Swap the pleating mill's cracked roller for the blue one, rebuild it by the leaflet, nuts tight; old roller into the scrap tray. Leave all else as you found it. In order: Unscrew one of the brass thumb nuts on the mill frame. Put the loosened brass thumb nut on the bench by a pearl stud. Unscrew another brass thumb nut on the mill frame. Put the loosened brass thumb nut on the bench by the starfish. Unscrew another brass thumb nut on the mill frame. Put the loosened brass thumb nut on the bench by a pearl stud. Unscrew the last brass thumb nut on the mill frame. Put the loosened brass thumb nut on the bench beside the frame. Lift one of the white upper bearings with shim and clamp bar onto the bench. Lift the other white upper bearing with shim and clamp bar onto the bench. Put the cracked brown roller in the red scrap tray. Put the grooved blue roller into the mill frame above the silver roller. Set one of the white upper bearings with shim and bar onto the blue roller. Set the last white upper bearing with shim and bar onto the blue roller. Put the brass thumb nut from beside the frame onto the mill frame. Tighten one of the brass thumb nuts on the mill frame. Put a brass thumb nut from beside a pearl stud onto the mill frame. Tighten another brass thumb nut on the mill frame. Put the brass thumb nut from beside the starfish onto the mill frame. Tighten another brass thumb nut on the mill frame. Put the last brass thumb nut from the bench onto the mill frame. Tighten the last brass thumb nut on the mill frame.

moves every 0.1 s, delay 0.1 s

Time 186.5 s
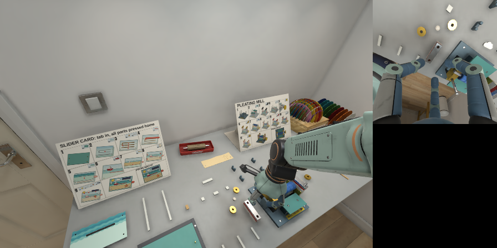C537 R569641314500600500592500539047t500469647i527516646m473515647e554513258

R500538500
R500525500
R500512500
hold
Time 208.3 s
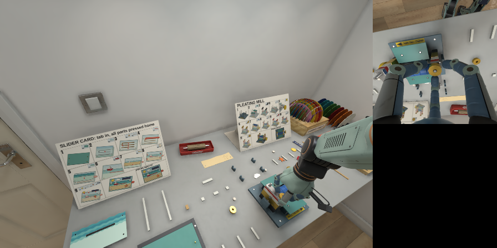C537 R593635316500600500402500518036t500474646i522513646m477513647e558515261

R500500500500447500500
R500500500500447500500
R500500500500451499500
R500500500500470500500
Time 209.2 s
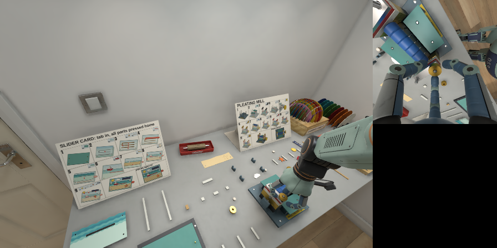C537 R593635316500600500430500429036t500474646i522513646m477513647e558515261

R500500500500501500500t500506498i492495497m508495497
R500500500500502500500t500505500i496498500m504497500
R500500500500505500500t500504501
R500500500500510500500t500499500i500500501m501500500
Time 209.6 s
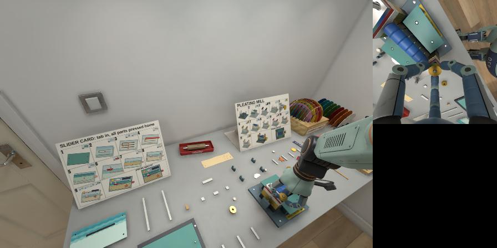C537 R593635316500600500429500430024t500480646i518510645m483510646e558515261

R500501500500519500500t500504497i492496496m508496496
R500501500500529500500t500510494i485492491m515491491
R500500500501541500500
R500499501501549500500t500508497i488494495m511492494
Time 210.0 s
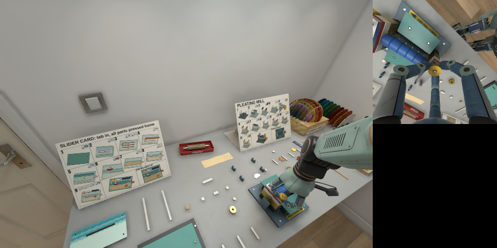C537 R593635315500600500412500453022t500481645i517509645m484510646e559515261

R500499501500553501500t500509496i487494494m512491493
R500499501500554501500t500511495i485493492m514490491
R500499500500554500500i483493491m515489491
R500499500500555500500
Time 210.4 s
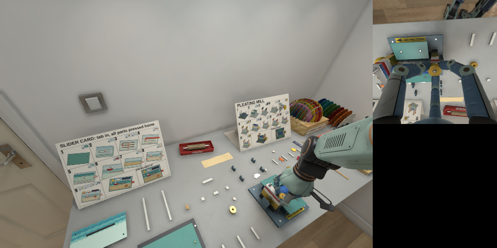C537 R592635316500600500404500527022t500481645i517509645m485510645e558515260

R500499500500555501500
R501499500500554501500
R501499500500555500500
R500499500500555500500
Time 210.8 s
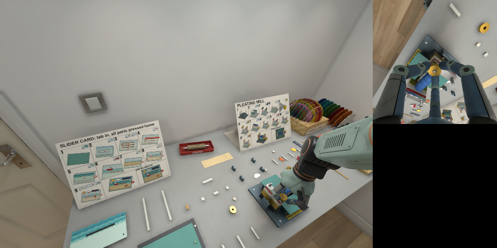C537 R592635316500600500454500589021t500481645i517509645m485510645e559515261

R500499500501555500500
R500499500501554500500
R500499500500554501500
R500499500500554501500
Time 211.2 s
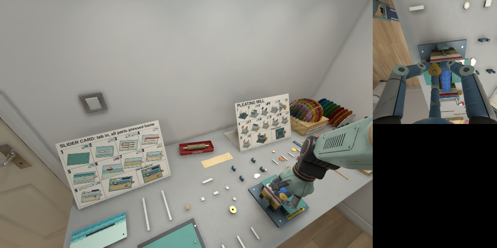C537 R592635316500600500533500594021t500481645i517509645m485510645e558514260

R500499500500555500500
R500499500500555500500
R500499500501554500500
R500499500501554500500
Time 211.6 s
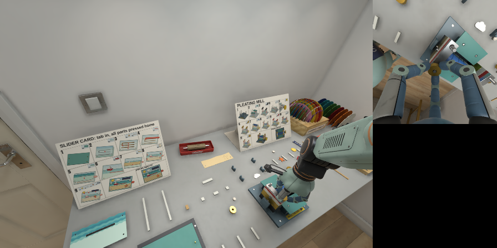C537 R593635316500600500591500541021t500481645i517509645m484510645e559515261

R500499500500555501500
R500499500500555501500
R500499500500554500500
R499499500500554500500
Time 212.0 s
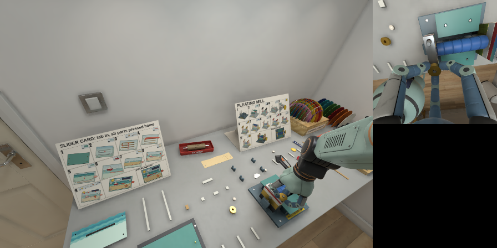C537 R593635316499600500592500462021t500481645i516509645m484510645e559515261

R499499500500555500500
R500499500500555500500
R500499500500554500500
R500499500500550500500
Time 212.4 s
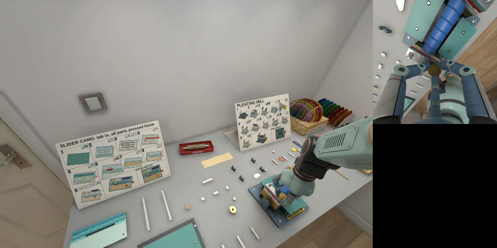C537 R593636316500600500535500406021t500481645i517509645m484510645e559515261

R500499501500531500500
R500498501500511500500
hold
hold
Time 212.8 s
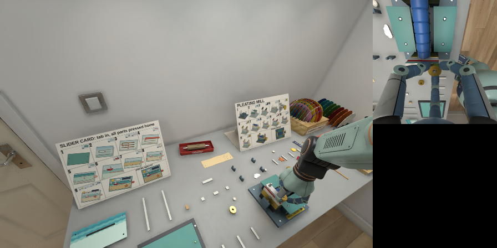C537 R593635316500600500488500401021t500481645i517509645m484510645e559515261

R500499500501499500500t500509496i488495494m511491493
R500499500501497500500t500503499i496498498m504497498
R499499501500494500500t500499500i501500500m499501500
R499500501500489500500t500497500i503501500m498502500
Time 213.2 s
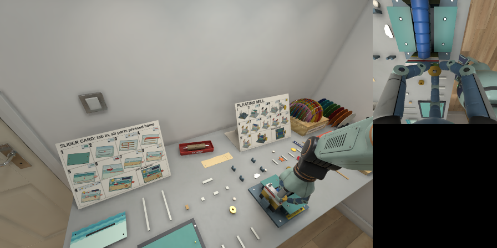C537 R593635316500600501490501401022t500481645i517509645m484510646e559514260

R500500500500473499500t500495500i503502500m496502500
R500500500500457499500
R500500500499448500500i502501500m497501500
R500500500499447500500t500498501i502501501m497501501
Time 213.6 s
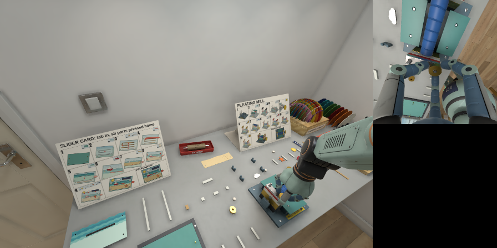C537 R593635316500600501528501404030t500477645i520511646m480512646e558514260

R500500500500448500500t500498501i502502501
R500500499500448500500t500498501i502502501m498501501
R500500499500448500500t500498500
R500500500500447500500
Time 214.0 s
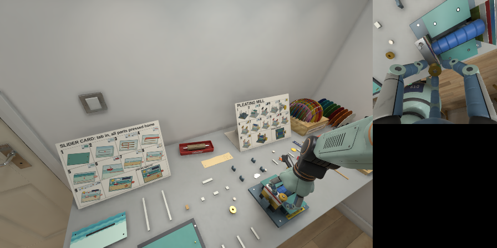C537 R592635316500600500588500453035t500474646i522513646m478513647e559515261

R500500500500448499500t500499500m499500500
R500500500500447499500
R500500500500447500500
R500500500500448500500
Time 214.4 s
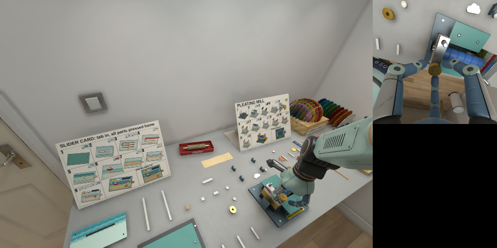C537 R592635316500600500596500529038t500473646i523513647m477513647e558514260

R500500500500447500500
R500500500500447500500
R500500500500448500500
R500500500500448499500
